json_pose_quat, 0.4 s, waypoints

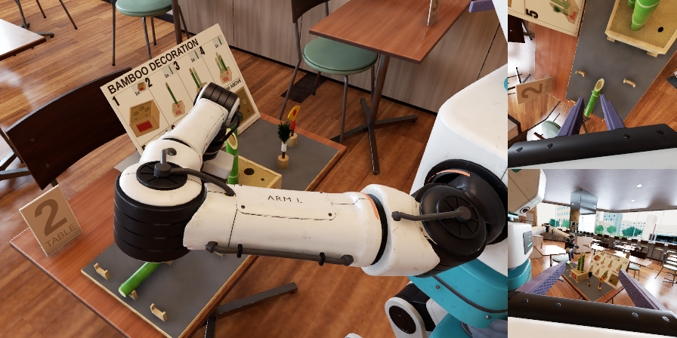R 326 -385 1084, 45 89 -7, 89 -45 -2, 128. L 466 379 838, 17 35 -92, -65 -66 -37, 40. Base. Camera -74 598 1464, 58 -46 -67, -61 -79 0
{"right": {"position": [0.326, -0.385, 1.084], "rotation": [0.364, -0.626, -0.378, -0.577], "gripper": 0.128}, "left": {"position": [0.466, 0.379, 0.838], "rotation": [0.197, -0.912, 0.359, -0.014], "gripper": 0.040}, "base": [0.000, 0.000, 0.000]}

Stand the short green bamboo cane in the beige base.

{"left": {"position": [0.462, 0.429, 0.814], "rotation": [0.246, -0.825, 0.490, 0.137]}}
